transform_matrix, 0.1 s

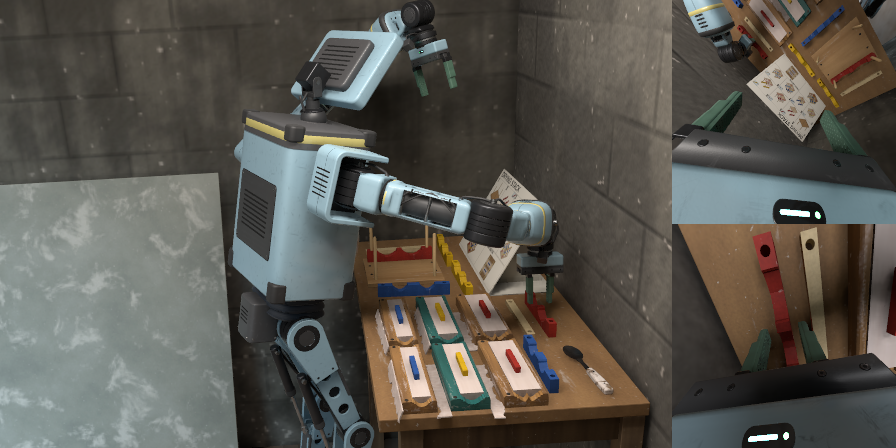R 468 -422 58, -7 -13 -99, -91 42 1, 40. L 383 -82 589, 14 -25 -96, -13 96 -26, 110. Base. Camera -777 -1731 877, 42 85 -32, 89 -46 -5
right matrix: -0.414 -0.908 -0.066 0.468 -0.899 0.419 -0.127 -0.422 0.143 0.007 -0.990 0.058; gripper: 0.040
left matrix: -0.981 -0.129 0.144 0.383 -0.161 0.956 -0.246 -0.082 -0.106 -0.265 -0.958 0.589; gripper: 0.110
base: 0.000 0.000 0.000

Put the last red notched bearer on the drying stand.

right matrix: -0.426 -0.902 -0.066 0.467 -0.892 0.432 -0.133 -0.426 0.148 0.003 -0.989 0.035
left matrix: -0.981 -0.129 0.144 0.383 -0.161 0.956 -0.246 -0.081 -0.106 -0.264 -0.959 0.589
